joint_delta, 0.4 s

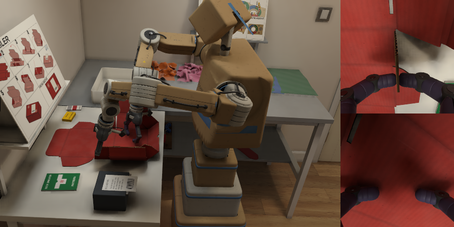R joints 101 -3 -116 93 -58 -2 65, 386 -32 802, 16 9 -98, -51 86 0, 44, tips 0 -31 130, 0 30 130. L joints 106 8 -121 80 -54 6 75, 508 120 846, 26 -9 -96, 0 100 -9, 0, tips 0 9 131, 0 -7 131. Torso joints 444. Base. Camera 297 1190 1680, -6 -85 -52, -100 3 6

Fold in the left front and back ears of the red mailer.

R484495488490509490494518t500494506i500512508 L526484515552453486548500t500487489i500521484 T499
